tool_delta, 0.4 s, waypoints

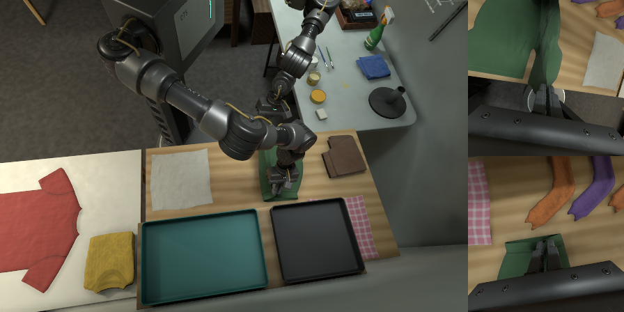R 214 941 245, -7 91 -41, -98 -13 -13, 8. L 160 870 498, -21 93 -30, -96 -26 -12, 4. Base. Camera 1831, 4 92 38, 100 -5 0

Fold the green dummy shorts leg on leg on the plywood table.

R514529510497499505499 L515516508499498506498 B500500518
